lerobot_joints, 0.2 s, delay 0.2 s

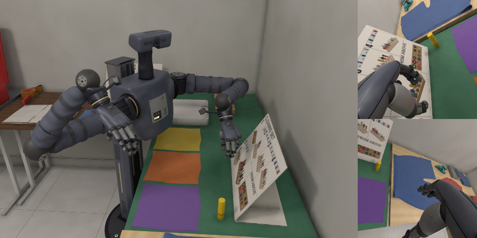R joints 115 100 -57 125 -76 106 -153, 299 -419 356, 0 0 -100, 100 0 0, 96, tips 15 -12 123, 21 106 124, 4 106 125, -13 107 122, -28 104 102. L joints 86 36 -82 121 64 -71 47, 467 22 146, 0 1 -100, -77 64 0, 43, tips 15 -18 124, 24 -76 126, 6 -76 125, -10 -41 66, -21 -39 60. Torso joints 603. Base. Camera 904 -972 842, -51 74 -45, 82 57 -1
{"right_j1.pos": 114.9, "right_j2.pos": 99.8, "right_j3.pos": -57.4, "right_j4.pos": 124.6, "right_j5.pos": -76.2, "right_j6.pos": 105.7, "right_j7.pos": -152.7, "right_grip.pos": 100, "right_thumb_x.pos": 14.9, "right_thumb_y.pos": -12.0, "right_thumb_z.pos": 123.1, "right_index_x.pos": 21.1, "right_index_y.pos": 105.7, "right_index_z.pos": 124.2, "right_middle_x.pos": 3.9, "right_middle_y.pos": 106.3, "right_middle_z.pos": 125.3, "right_ring_x.pos": -12.6, "right_ring_y.pos": 106.7, "right_ring_z.pos": 121.6, "right_little_x.pos": -28.1, "right_little_y.pos": 104.4, "right_little_z.pos": 102.2, "left_j1.pos": 85.9, "left_j2.pos": 36.3, "left_j3.pos": -82.0, "left_j4.pos": 120.9, "left_j5.pos": 63.6, "left_j6.pos": -70.5, "left_j7.pos": 47.4, "left_grip.pos": 45, "left_thumb_x.pos": 15.0, "left_thumb_y.pos": -17.7, "left_thumb_z.pos": 124.3, "left_index_x.pos": 23.8, "left_index_y.pos": -76.2, "left_index_z.pos": 125.6, "left_middle_x.pos": 6.2, "left_middle_y.pos": -75.8, "left_middle_z.pos": 125.0, "left_ring_x.pos": -9.7, "left_ring_y.pos": -40.5, "left_ring_z.pos": 66.1, "left_little_x.pos": -21.3, "left_little_y.pos": -38.7, "left_little_z.pos": 60.0, "t1.pos": 603.0, "forward.pos": 0.0, "left.pos": 0.0, "turn_left.pos": 0.0}

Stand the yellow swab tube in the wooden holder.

{"right_j1.pos": 114.8, "right_j2.pos": 100.1, "right_j3.pos": -57.6, "right_j4.pos": 124.8, "right_j5.pos": -76.2, "right_j6.pos": 105.3, "right_j7.pos": -152.8, "right_grip.pos": 100, "right_thumb_x.pos": 14.9, "right_thumb_y.pos": -12.0, "right_thumb_z.pos": 123.1, "right_index_x.pos": 21.1, "right_index_y.pos": 105.6, "right_index_z.pos": 124.3, "right_middle_x.pos": 3.9, "right_middle_y.pos": 106.3, "right_middle_z.pos": 125.3, "right_ring_x.pos": -12.6, "right_ring_y.pos": 106.7, "right_ring_z.pos": 121.6, "right_little_x.pos": -28.2, "right_little_y.pos": 104.3, "right_little_z.pos": 102.2, "left_j1.pos": 87.0, "left_j2.pos": 20.1, "left_j3.pos": -83.7, "left_j4.pos": 105.3, "left_j5.pos": 61.5, "left_j6.pos": -70.0, "left_j7.pos": 48.4, "left_grip.pos": 45, "left_thumb_x.pos": 15.0, "left_thumb_y.pos": -17.3, "left_thumb_z.pos": 124.1, "left_index_x.pos": 23.6, "left_index_y.pos": -76.2, "left_index_z.pos": 126.0, "left_middle_x.pos": 6.2, "left_middle_y.pos": -75.1, "left_middle_z.pos": 125.5, "left_ring_x.pos": -9.7, "left_ring_y.pos": -40.7, "left_ring_z.pos": 66.0, "left_little_x.pos": -20.8, "left_little_y.pos": -39.1, "left_little_z.pos": 59.8, "t1.pos": 604.6, "forward.pos": 0.0, "left.pos": 0.0, "turn_left.pos": 0.0}
